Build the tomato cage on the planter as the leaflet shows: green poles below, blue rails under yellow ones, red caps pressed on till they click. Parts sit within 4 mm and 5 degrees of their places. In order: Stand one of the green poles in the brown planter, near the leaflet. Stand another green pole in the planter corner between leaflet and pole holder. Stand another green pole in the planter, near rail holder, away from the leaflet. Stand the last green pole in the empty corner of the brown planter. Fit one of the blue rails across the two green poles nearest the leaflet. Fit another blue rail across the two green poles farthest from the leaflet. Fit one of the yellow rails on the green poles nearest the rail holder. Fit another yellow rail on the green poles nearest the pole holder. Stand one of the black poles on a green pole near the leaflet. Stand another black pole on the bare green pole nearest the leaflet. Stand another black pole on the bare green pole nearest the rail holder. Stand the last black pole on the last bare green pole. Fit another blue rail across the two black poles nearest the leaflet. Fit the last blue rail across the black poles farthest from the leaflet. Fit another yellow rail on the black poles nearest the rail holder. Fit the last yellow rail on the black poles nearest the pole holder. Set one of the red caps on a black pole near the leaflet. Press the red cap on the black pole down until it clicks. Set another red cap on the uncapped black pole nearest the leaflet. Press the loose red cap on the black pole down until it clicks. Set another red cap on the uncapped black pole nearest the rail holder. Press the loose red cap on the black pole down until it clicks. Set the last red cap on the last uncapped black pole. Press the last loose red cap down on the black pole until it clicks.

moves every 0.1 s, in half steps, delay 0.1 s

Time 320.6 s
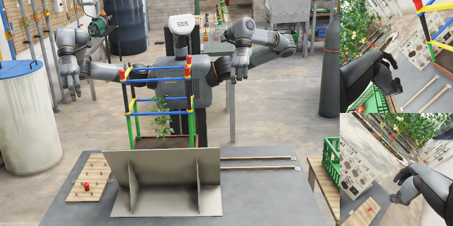C524 R403616575503600492517492402038t516520624i526574624m506574625r487540566e384622674 L559626599500600500527500596014t517475607i526432609m506457575r487460567e626615680

R475606489501508502500
R485606494501508502500
R490608498500508500500e491504539
R494610499500508500500e492502535
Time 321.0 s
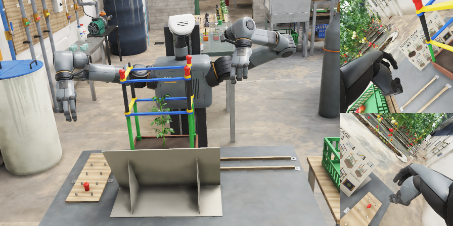C524 R397639572502600493511493401038t516520624i526574624m506574625r487540566e381626682 L559626599500600500527500596014t517475607i526432609m506457575r487460567e626615680

R498610501500508500500
R500608500500508500500
R500608500500508500500
R500608500500508500500
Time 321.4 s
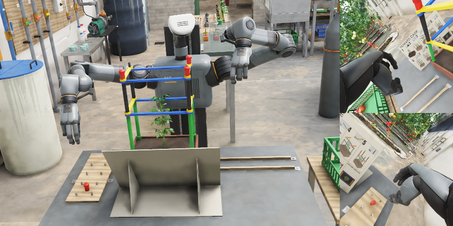C524 R397663572501600493505493400038t516520624i526574624m506574625r487540566e380628688 L559626599500600500527500596014t517475607i526432609m506457575r487460567e626615680

R501610502501508502500
R501610502501508502500
R498606501498506501500
R500596500498506501500
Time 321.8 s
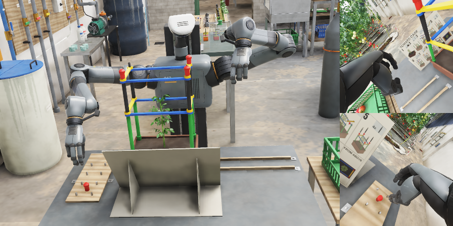C524 R397687572500600494499494400038t516520624i526574624m506574625r487540566e379633688 L559626599500600500527500596014t517475607i526432609m506457575r487460567e626615680

R501582502500506500500
R501564502500504500500e499522493
R500548500e501514492
R499524498500502500500
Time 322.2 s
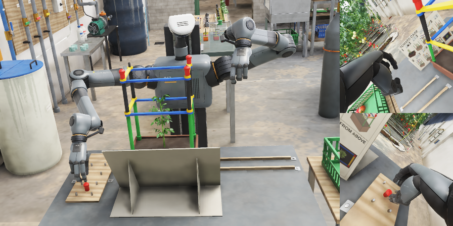C524 R397705572500600494496494400038t516520624i526574624m506574625r487540566e378640686 L559626599500600500527500596014t517475607i526432609m506457575r487460567e626615680

R500508500
hold
hold
hold
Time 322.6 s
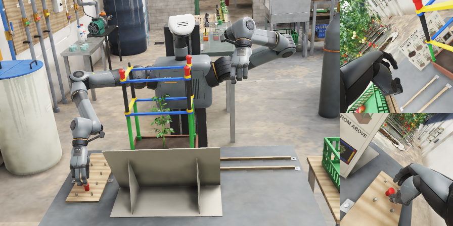C524 R397708572500600494495494400038t516520624i526574624m506574625r487540566e378641686 L559626599500600500527500596014t517475607i526432609m506457575r487460567e626615680

R500520500t500506500i500496500m500495500
R500538500
R501536502i500496500m500495500
R500520500t500504500i500496500m500495500
